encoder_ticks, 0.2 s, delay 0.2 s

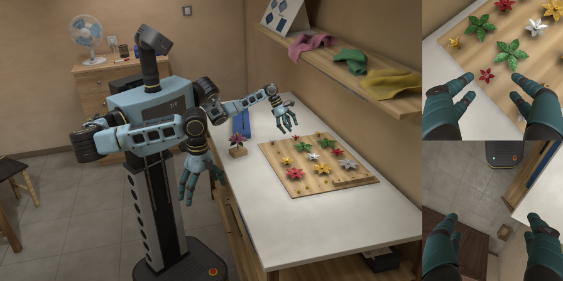R joints 111 33 -95 86 -73 98 143, 504 -139 327, 0 0 -100, 0 100 0, 112, tips 19 -66 131, 19 66 131, -19 66 131, -19 -66 131. L joints -32 27 80 89 61 -86 40, 162 699 89, 50 14 -86, 26 -96 -1, 61, tips 19 38 131, 19 -39 131, -19 -39 131, -19 39 131. Torso joints 727. Base. Camera 1199 -626 956, -69 53 -48, 64 76 -8
3307,2427,967,3024,1215,3159,3673,112,19,-66,131,19,66,131,-19,66,131,-19,-66,131,1687,2353,2962,3061,2746,1070,2507,61,19,38,131,19,-39,131,-19,-39,131,-19,39,131,727,0,0,2048

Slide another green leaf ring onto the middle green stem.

3308,2428,967,3024,1216,3160,3673,112,19,-66,131,19,66,131,-19,66,131,-19,-66,131,1750,2459,2837,2958,2805,1051,2360,61,19,39,131,19,-39,131,-19,-39,131,-19,39,131,727,0,0,2048
